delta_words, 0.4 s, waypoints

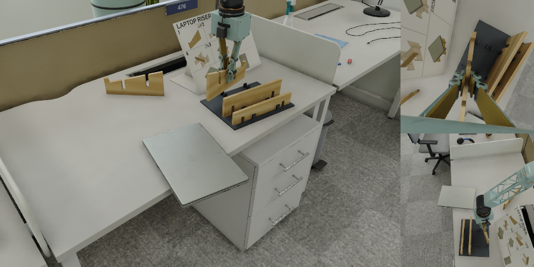R 106 605 1163, -1 100 1, 77 1 -64, 11. Camera 718, 0 61 79, 100 0 0

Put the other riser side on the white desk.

R left 61 down 1 near 78 tipnear 1 ccw 27 close 11
